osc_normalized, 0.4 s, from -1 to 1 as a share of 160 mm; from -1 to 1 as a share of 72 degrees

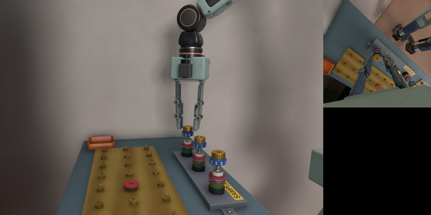R 359 -274 969, 0 0 -100, -83 56 -1, 36. Base. Camera 568 377 1125, -19 -97 -17, -98 20 1

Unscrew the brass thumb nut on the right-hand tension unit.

[-0.001, 0.000, 0.002, 0.000, -0.001, -0.647, 0.48, 0.000, 0.000, 0.000]
